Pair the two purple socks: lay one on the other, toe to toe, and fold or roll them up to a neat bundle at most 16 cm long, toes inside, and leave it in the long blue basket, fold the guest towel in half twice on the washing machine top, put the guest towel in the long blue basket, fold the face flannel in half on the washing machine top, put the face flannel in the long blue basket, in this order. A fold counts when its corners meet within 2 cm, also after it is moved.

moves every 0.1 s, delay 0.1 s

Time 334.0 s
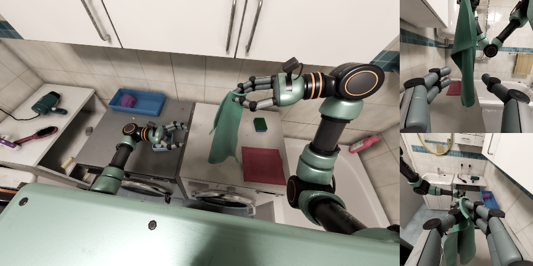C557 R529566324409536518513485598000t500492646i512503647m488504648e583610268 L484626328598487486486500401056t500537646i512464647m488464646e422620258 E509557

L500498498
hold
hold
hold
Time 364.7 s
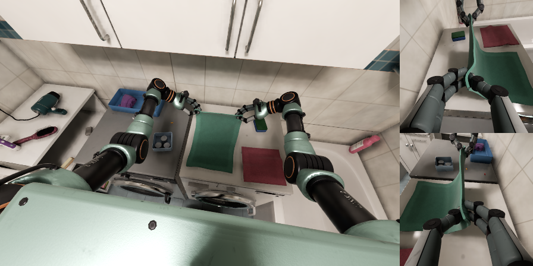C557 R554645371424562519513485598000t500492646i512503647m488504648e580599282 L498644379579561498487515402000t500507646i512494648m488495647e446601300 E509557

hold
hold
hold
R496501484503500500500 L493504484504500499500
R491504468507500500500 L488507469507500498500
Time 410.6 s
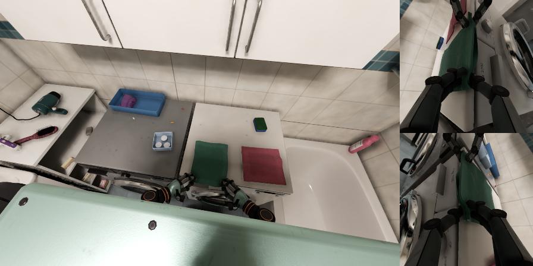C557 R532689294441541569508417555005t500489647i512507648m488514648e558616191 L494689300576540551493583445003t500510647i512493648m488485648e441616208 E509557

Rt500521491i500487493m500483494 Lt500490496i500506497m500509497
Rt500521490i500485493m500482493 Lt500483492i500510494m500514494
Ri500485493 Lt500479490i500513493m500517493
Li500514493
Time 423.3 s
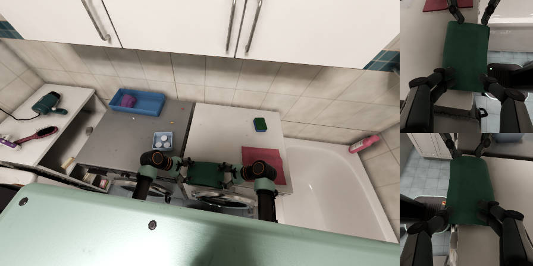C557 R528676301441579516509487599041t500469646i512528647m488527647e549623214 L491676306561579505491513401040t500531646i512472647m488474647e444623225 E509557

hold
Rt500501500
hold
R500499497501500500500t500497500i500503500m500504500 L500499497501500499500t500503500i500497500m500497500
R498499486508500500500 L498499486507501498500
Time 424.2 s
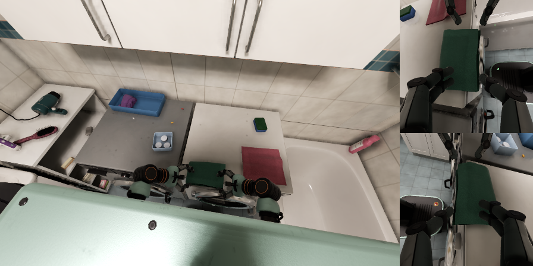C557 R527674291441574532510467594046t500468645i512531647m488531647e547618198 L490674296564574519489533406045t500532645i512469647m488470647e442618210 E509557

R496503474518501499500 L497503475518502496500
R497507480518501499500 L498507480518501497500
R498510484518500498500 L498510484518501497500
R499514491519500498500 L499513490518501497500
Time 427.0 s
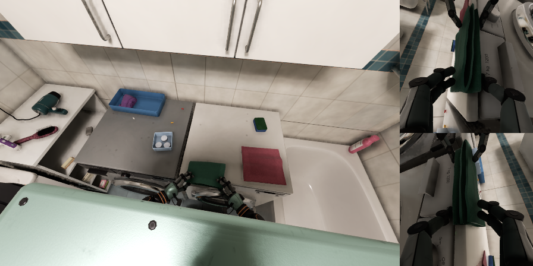C557 R528691295442521579504404529039t500471645i512527647m488527647e556619197 L490690301577521560497596472039t500529645i512473647m488472647e438619214 E509557

Rt500505500i500495500m500495500 Lt500495500i500505500m500505500
R500499499t500505500i500495500m500495500 L500498499t500495500i500505500m500505500
Rt500505500i500495500m500495500 Lt500495500i500505500m500506500
R500499498t500505500i500495500m500495500 L500499498t500495500i500505500m500506500
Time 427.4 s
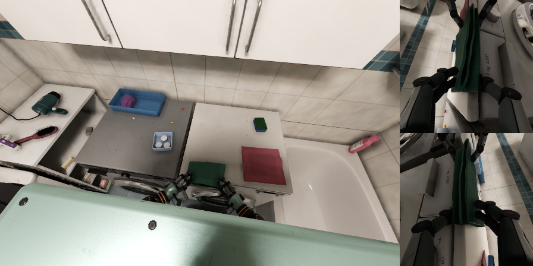C557 R528690295442521579504404529028t500477645i512522647m488523647e555619197 L490690301577520560497596472028t500523645i512478647m488478647e438619214 E509557

Rt500505500i500495500m500494500 Lt500495500i500505500m500506500
R500499499t500505500i500495500m500494500 L499499499t500495500i500505500m500506500
R500499499t500505500i500495500m500494499 L499499499t500495500i500505500m500506499
R500499499t500505500i500495500m500493499 Lt500495500i500506500m500507499
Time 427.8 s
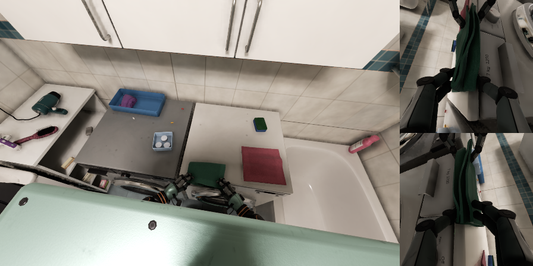C557 R528690295442521579504404528018t500483645i512517647m488519648e555618196 L490690301577520560497596472019t500518646i512482647m488482647e438618213 E509557

R500499499t500505500i500494500m500493499 L500499499t500494499i500507499m500507499
Rt500505500i500494500m500493499 Lt500494499i500507499m500507499
Rt500506500i500493499m500492499 Lt500499499i500508499m500508499
Rt500502500i500492499m500492499 Lt500497499i500504499m500504499
Rt500501499i500491499m500496499 Lt500492497i500507497m500508497
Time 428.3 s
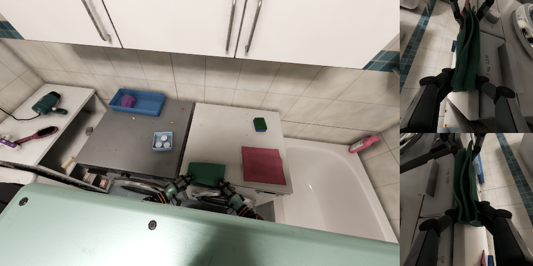C557 R528690295442521579504404528012t500486647i512514648m488516648e555618196 L490690300577520560497596472015t500517646i512485648m488485648e438618213 E509557

Rt500507497i500493497m500493497 Lt500485495i500510496m500511496
Rt500513495i500491496m500489496 Lt500483493i500513494m500513494
Rt500518493i500488494m500486494
Rt500517493i500486494m500485494
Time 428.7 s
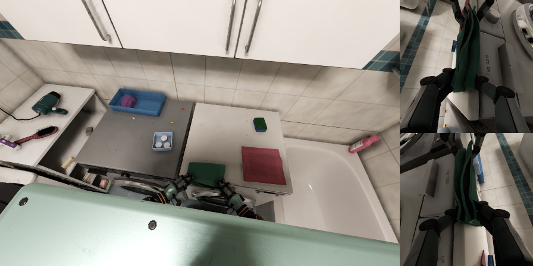C557 R528690294442521579504404528011t500486646i512512648m488515648e555618196 L490690300577520560497596472012t500515646i512486647m488486648e438618213 E509557

hold
hold
R500491501497501500500 L500491501497500501500
R500478504493502500500 L501478504493499502500
R501468509491503501500 L501469509491499502500
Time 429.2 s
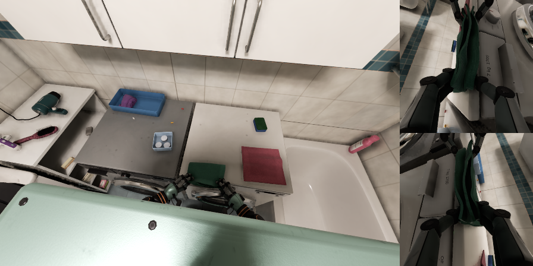C557 R528688295442522579504405530009t500488646i512513648m488515648e555618194 L490688300577522560496595470011t500515645i512486647m488486647e438618211 E509557

R503465514492503501500 L502465514492498502500
R506465521494502500500 L504465521494498502500m500512496
R507467528496502500500 L506466527496498501500
R508467532497502500500 L507467532497498501500
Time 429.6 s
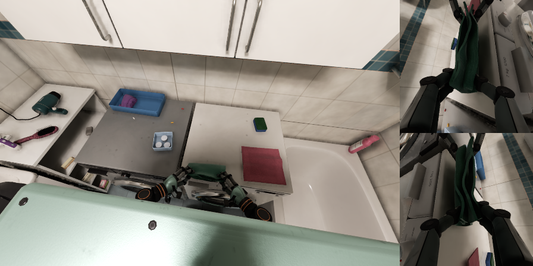C557 R529675301445531577506409541008t500488646i512513648m488514648e552614189 L491675306575531559494591460011t500514645i512486647m488487647e438615206 E509557

R508469531497501500500 L507469531497498501500
R508469531497501500500 L507469530497498501500
R508469530498501500500 L507469529i500512496
R508468531498501500500 L507468531498499501500
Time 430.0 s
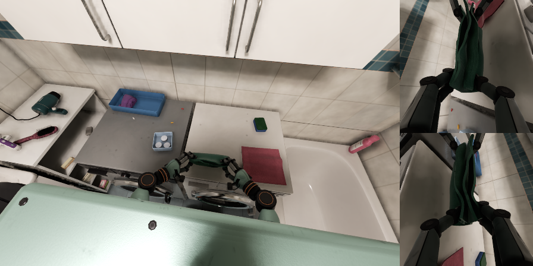C557 R532662314446535577506411545008t500488646i512512648m488514648e551617194 L494661319573535559494589455011t500515645i512486647m488487647e441617209 E509557

R507469530497501500500 L507469530497498501500
R507469531497501500500 L507469531497498501500
R508469530498501500500 L507469530498498501500
R506476523498501499500 L506476523
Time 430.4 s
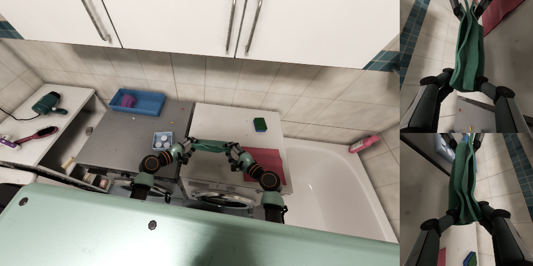C557 R535648327448538576507413548008t500488646i512512648m488514648e552621204 L497648332571538560494588452011t500515645i512486647m488487647e445621219 E509557

R503489510 L503489509499500500500
R500497500500500500500
hold
hold
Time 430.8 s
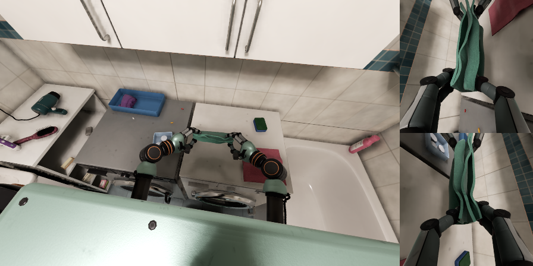C557 R537642333449540576507413549008t500488646i512512648m488514648e553623210 L498642338570539560494587451011t500515645i512486647m488487647e448623224 E509557

R500501498
hold
hold
hold
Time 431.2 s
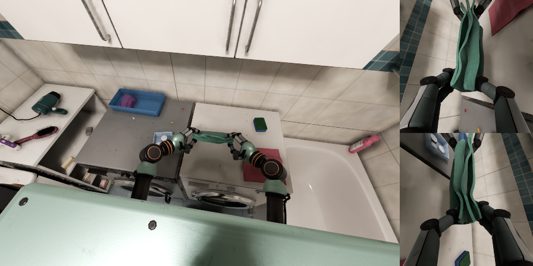C557 R537642333449539576507413549008t500488646i512512648m488514648e553623211 L498642339570539560494587451011t500515645i512486647m488487647e448623225 E509557

R500500498
Re500504500 Le500504500
Re500508500 Le500508500
Re499510500 Le501510500
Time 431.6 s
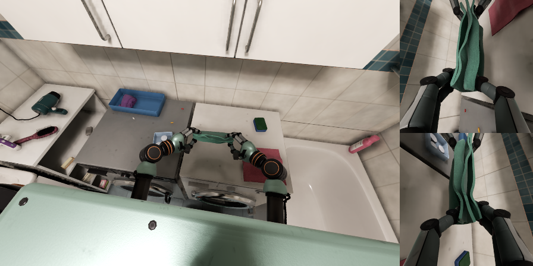C557 R537641334449539576507413549008t500488646i512512648m488514648e553623211 L498641339570539560494587451011t500515645i512486647m488487647e448623225 E509557

R500499498e499512500 L500499499e501512501
Re498514501 Le501514501
Re498516502 L499499498e501517501
Re498519503 Le502519502
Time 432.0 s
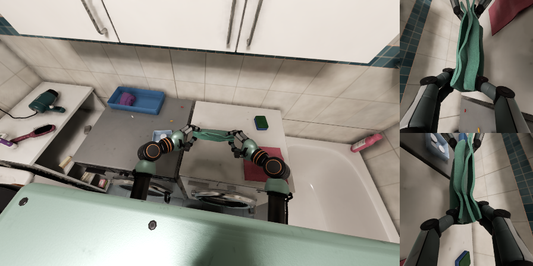C557 R537636333449539576507413549008t500488646i512512648m488514648e553623211 L498636339570539560494587451011t500515645i512486647m488487647e449623225 E509557

Re498520504 Le502520504
Re498521505 L500499498e503521504
Re498522506 Le504522505
Re498522506 Le504522506
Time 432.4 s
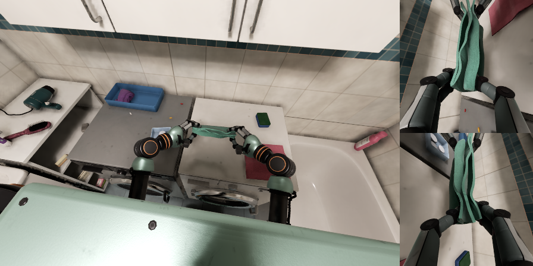C557 R537628333449539576507413549008t500487646i512512648m488514648e552623213 L498628339570539560494587451011t500515645i512486647m488487647e450623226 E509557

Re498522507 Le503522507
Re498522508 Le503522507
Re498522509 Le504522508
Re498522509 Le504522509
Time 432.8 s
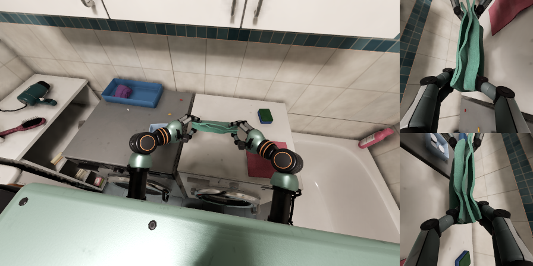C557 R537619333449539576507413549008t500487646i512512648m488514648e551623216 L498619339570539560494587451011t500515645i512486647m488487647e452623229 E509557

Re498522510 Le504522510
Re499520511 Le504521510
R499500498e499518510 Le503518510
Re499515509 L500501498e503516509
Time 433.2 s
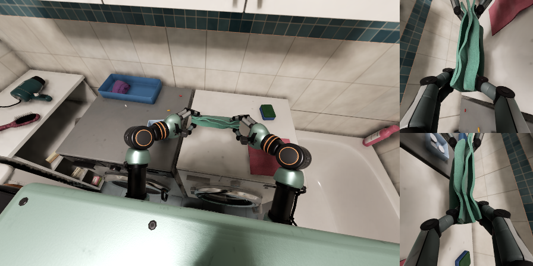C557 R537610333449539576507413549008t500487646i512512648m488514648e549624220 L498610339570539560494587451011t500515645i512486647m488487647e454624233 E509557

Re499512508 Le502513507
Re500510506 Le501510506
hold
R500501499e501505502 Le500505503
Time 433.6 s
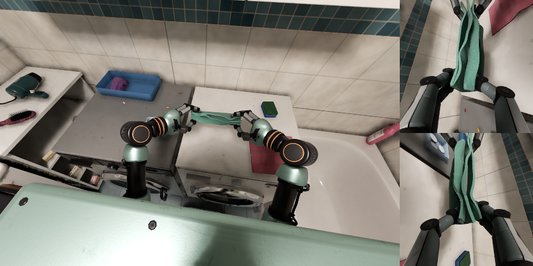C557 R537604333449539576507413549008t500487646i512512648m488514648e549624224 L498605339570539560494587451011t500515645i512486647m488487647e455624236 E509557

hold
hold
hold
hold
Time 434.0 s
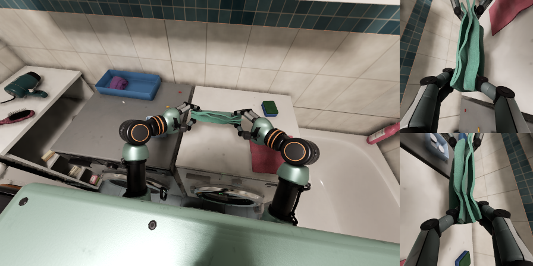C557 R537603333449539576507413549008t500487646i512512648m488514648e549624224 L498603339570539560494587451011t500515645i512486647m488487647e456624237 E509557

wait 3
B500504500
B500512500
B501521500
R495500499 B501530501
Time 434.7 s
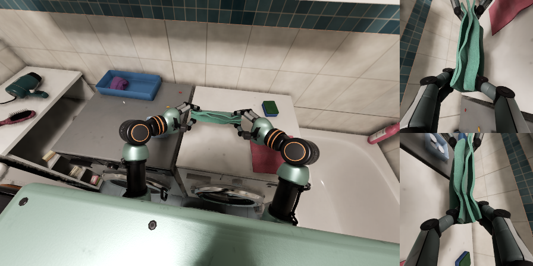C557 R536604333448539576507413549008t500487646i512512648m488514648e547624225 L498603339570539560494587451011t500515645i512486647m488487647e454624237 E509557

B501538501
B501545501
B501552500
B501557501
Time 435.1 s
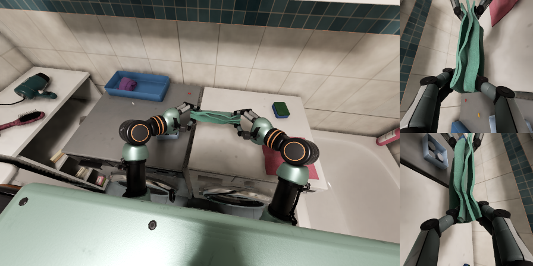C557 R536603333449539576507413549008t500487646i512512648m488514648e548624225 L498603339570539560494587451011t500515645i512486647m488487647e455624237 E509557

B501562501
B501565501
B501569501
B502571501
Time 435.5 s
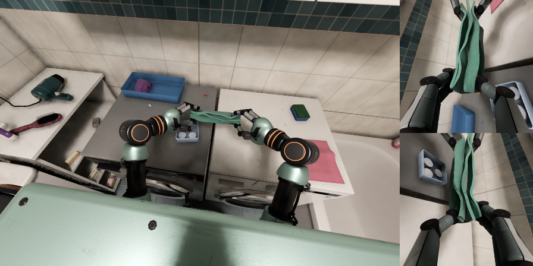C557 R537603333449539576507413549008t500487646i512512648m488514648e548624225 L498603339570539560494587451011t500515645i512486647m488487647e455624237 E509557

B502573501
B502571501
B501568501
B501566501
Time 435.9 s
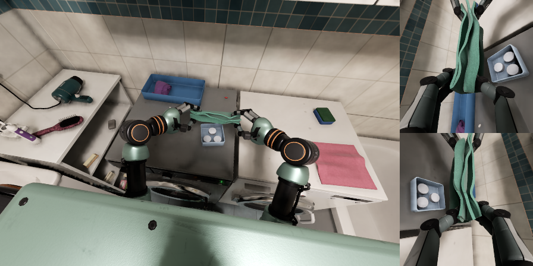C557 R537603333449539576507413549008t500487646i512512648m488514648e549624224 L498603339570538560494587451011t500514645i512486647m488487647e456624237 E509557

B501564501
B501558501
B501553501
B501545501
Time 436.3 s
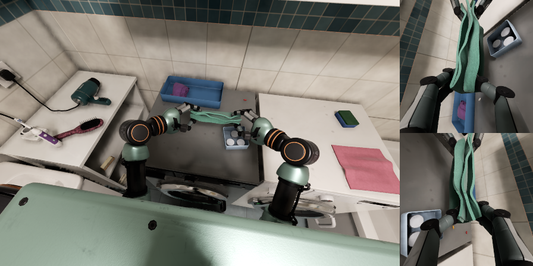C557 R537603333449539576507413549008t500487646i512512648m488514648e549624225 L498603339570538560494587451011t500514645i512486647m488487647e456624237 E509557

B501538500
B501530500
B500522500
B500513501
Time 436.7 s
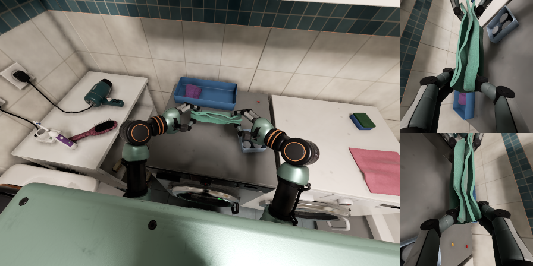C557 R537603333449539576507413549008t500487646i512512648m488514648e550624224 L499603339570538560494587451011t500514645i512486647m488487647e457624237 E509557

hold
hold
hold
hold
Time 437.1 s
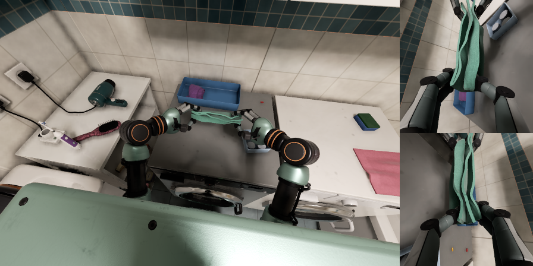C557 R537603333449539576507413549008t500487646i512512648m488514648e549624224 L499603339570538560494587451011t500514645i512486647m488487647e456624237 E509557

hold
hold
hold
hold
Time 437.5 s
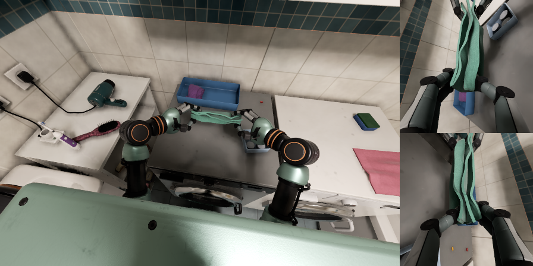C557 R537603333449539576507413549008t500487646i512512648m488514648e549624224 L498603339570539560494587451011t500514645i512486647m488487647e456624237 E509557

R501500502500500500500 L501499503500500500500
R504502521499501500500 L504502521499500501500
R507505541497503499500 L508506542497499502500
R509508552496503499500 L510509554496499503500
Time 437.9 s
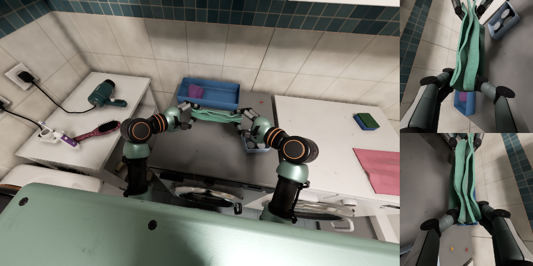C557 R537603337449539577508413550008t500487646i512512648m488514648e550624229 L499603343570539560494587451011t500514645i512486647m488487647e456624242 E509557

R509509553496503499500 L510509555496499503500
R509508551496504498500 L509507553497500503500
R509506550496504498500 L509506551497499503500
R509506550497504498500 L509506552497499502500
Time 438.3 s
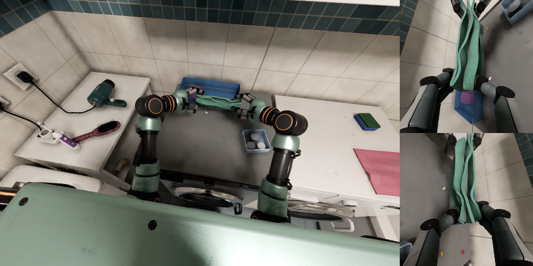C557 R541607359454545577509416554008t500487646i512512648m488513648e554622247 L503607365567545559492584446011t500515645i512486647m488487647e457621262 E509557

R509508550497504499500 L510508552497499502500
R509509550496504499500 L509509552497499503500
R509511549496503498500 L509511550497498504500
R509514546496504497500 L508514547497497504500
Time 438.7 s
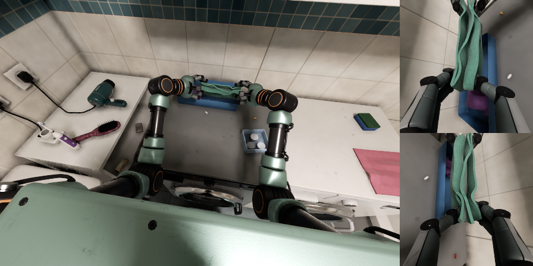C557 R545610381459549577511419558008t500487646i512512648m488513647e558615264 L507610388565549558490581442011t500515645i512487647m488487647e458614282 E509557

R508518542495504497500 L508518542496497504500
R507521538495504497500 L507521539496496505500
R507525534494505497500i500487495 L506524535496496505500
R505528523492505498500 L504528524494496505500
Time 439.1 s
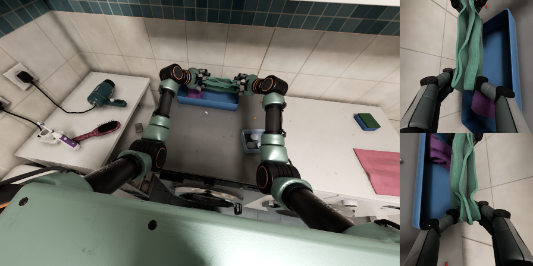C557 R548617400465556575511423563008t500487646i512511647m488513647e561605279 L511617407560556558488577437011t500514645i512487647m488486647e461602296 E509557

R503530512490504498500 L502530512492496505500
R501528501488503498500 L500528501490497506500
R500526495486502499500 L498525495487497506500
R499523491484502500500 L497522492485497506500
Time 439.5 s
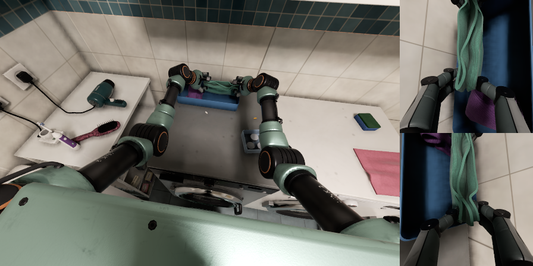C557 R549629407471567569513432572008t500487647i512511647m488513647e561597287 L512630414552566554487569429010t500515645i512488646m488487647e463593304 E509557

R499520490484502500500 L497520490485498506500
R499513492489501500500 L498512492490499504500
hold
L498501496
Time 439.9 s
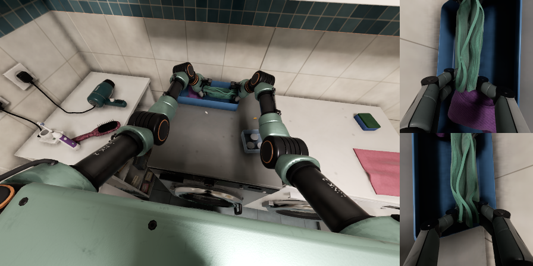C557 R549637404472578555516447583008t500486647i512511647m488512647e561590292 L511637411546578542485554417010t500515646i512489646m488487647e465585309 E509557

hold
hold
hold
hold
Ri500489496m500489496 Lt500486494
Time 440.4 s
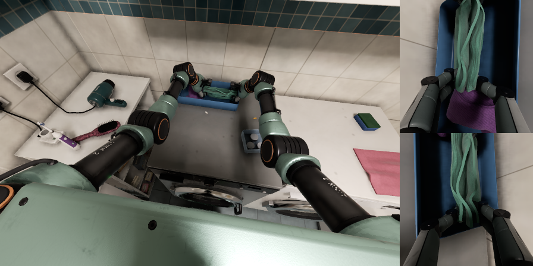C557 R549638404472579555516448584008t500486647i512510647m488512647e561590292 L511638411546579542485553417010t500515646i512489646m488487647e465584309 E509557

Rt500508495i500496497m500496497 Lt500493496i500502498m500504497
Rt500493498i500510500m500509499 Lt500506499i500490500m500492499
Rt500483499i500519500m500517500 Lt500515500i500481501m500483500
Rt500482499i500520500m500518500 Lt500516500i500481501m500483500
R499500498500500500500t500485500i500515500m500514500 Lt500514500i500485500m500486500
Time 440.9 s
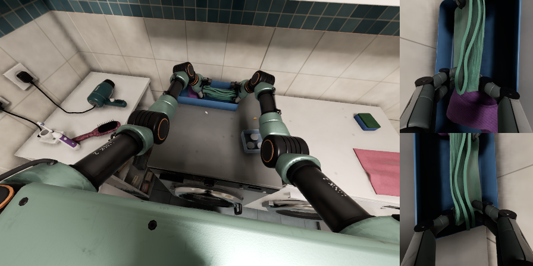C557 R549638404472579555516448584028t500476646i512522647m488522647e562590292 L511638411545579542485553416030t500524645i512478646m488477647e465584309 E509557

Rt500493500i500507500m500506500 Lt500506500i500494500m500494500
Ri500502500
Rt500501500 Li500501500m500501500
hold
Rt500502500
R500499498
hold
Lt500499500
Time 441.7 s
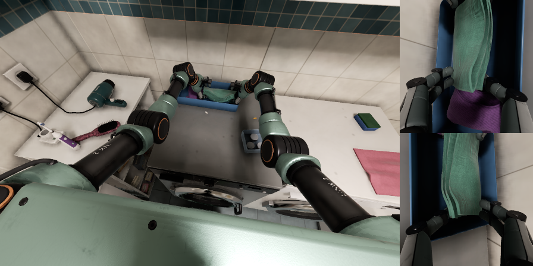C557 R549638404472579554516448584046t500468646i512531646m488531647e561590292 L511638411545579541485552416047t500533646i512469647m488469647e465584310 E509557

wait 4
R500498498 L500498497
R499494495 L499495495
R498490491 L498490491
R497486488 L498485488
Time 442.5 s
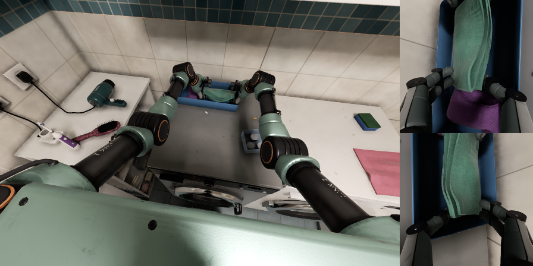C557 R549637403472579554516448584046t500468646i512531646m488531647e561591291 L511637410545579541485552416046t500532646i512469647m488469647e464585309 E509557

R497483487 L498483487500500500500
R498480486 L497480486
R499478485499500500500t500496500i500504500m500504500 L496478485499500500500t500504500i500496500m500496500
R501476481497500501500 L492475482497500500500
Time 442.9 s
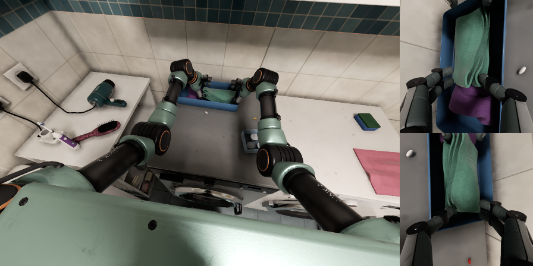C557 R548630398472579555516448584046t500468646i512531646m488531647e560596287 L510630405545579541485552416046t500532646i512469647m488469647e465592304 E509557

R503473476494499502500t500496500i500503500m500503500 L487472479494501501500
R507471471491499503500 L482471476490501501500
R510472470489499503500 L481473476489501501500
R507482480 L487482484493501500500
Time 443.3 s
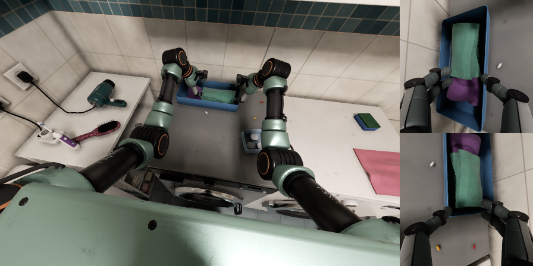C557 R550619387470583546517457589053t500464646i512535646m488535647e560598286 L504619396545583532484543411053t500536646i512465646m488465647e463595302 E509557

R502493493497500501500 L495494494497500500500
hold
hold
hold
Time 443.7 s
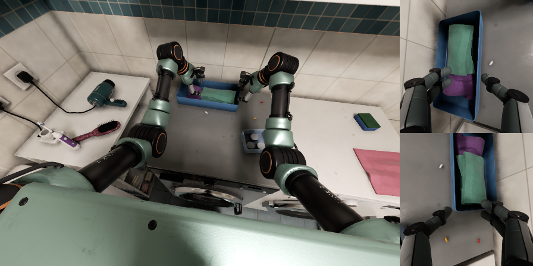C557 R551616384468585542517461591053t500464646i512535646m488535647e562598286 L502616393545585528483539409053t500536646i512465646m488465647e462595303 E509557

hold
R500498498 L500497498
R500498497 L500497497
hold
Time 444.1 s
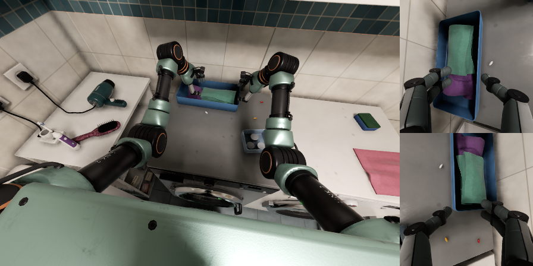C557 R551616384468585542517461591053t500464646i512535646m488535647e562597286 L502616393545585528483539409053t500536646i512465646m488465647e462595303 E509557

hold
hold
R507495493501500500500t500493500i500508500m500508500 L502497503499494496500t500492500i500507500m500508500
R514492488502499500500t500492500 L504494506498487492500t500488500i500512500m500512500
R517490485502499500500 L505493507497484490500t500488500i500512500m500512500
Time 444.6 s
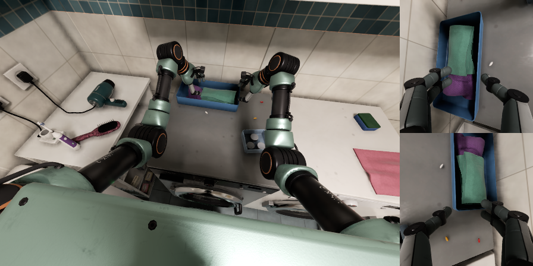C557 R552615383468585543517461590055t500463646i512536646m488536647e563598285 L502615393546584529487539409051t500535646i512466647m488466647e462595303 E509557

R517490485502499500500 L505493507498484490500t500488500i500512500m500513500
R516490486502500499500m500502500 L505493508498484490500t500495500i500505500m500504500
R516491486502500499500i500501500 L505493508498484490500t500492498i500506499m500507498
R516491485502499500500 L505492508498484490500t500497500i500503500m500504500
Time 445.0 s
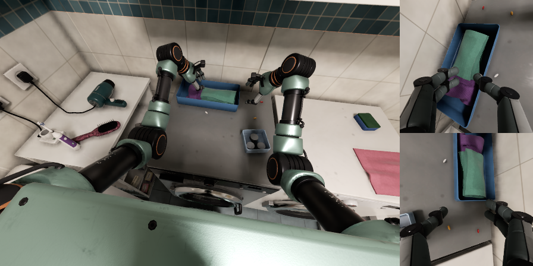C557 R560611377468584545516458589068t500456646i512542646m488542647e568602282 L504613398550578538515535408024t500521646i512479647m488480647e461596302 E509557

R516491486502499500500 L505493507498485491500t500496500i500505500m500504500
R517491485 L505493507497484490500t500498500i500502500m500502500
R516490486502499500500 L505493507498484490500t500486494i500511496m500511496
R516490486502499500500 L505493508498484490500t500497499i500502499m500503499
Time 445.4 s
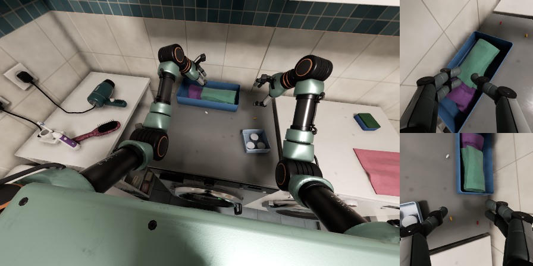C557 R567608371468582547515455588069t500456646i512542646m488543647e576604278 L507610402551573547541527413015t500516645i512483646m488484647e463596301 E509557

R516491485502500500500 L505493508498484491500t500491497i500507498m500507498
R517490485502500499500 L505493508498484491500t500507503i500497502m500495502
R516490486502499499500 L506493507498484490500i500497502m500496502
R516490486502499500500 L506493507497484490500m500495502
